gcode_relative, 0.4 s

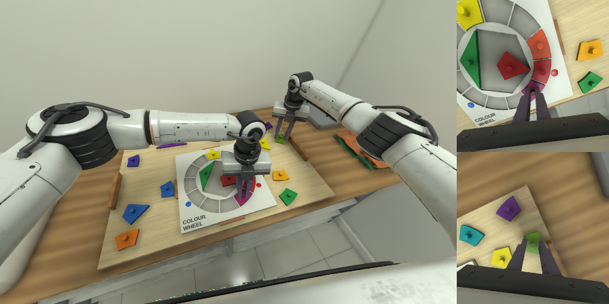R 641 -330 40, 7 -3 -100, -42 -91 0, 32. L 377 -93 46, -13 1 -99, -10 -100 0, 12. Base. Camera 148 -11 521, 66 -9 -74, -14 -99 0

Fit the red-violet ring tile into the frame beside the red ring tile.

T1 G91 G1 X0.0 Y0.0 Z0.0 A0.0 B0.0 C0.0 S0.0
T2 G91 G1 X0.0 Y0.0 Z0.0 A0.0 B0.0 C0.0 S32.2
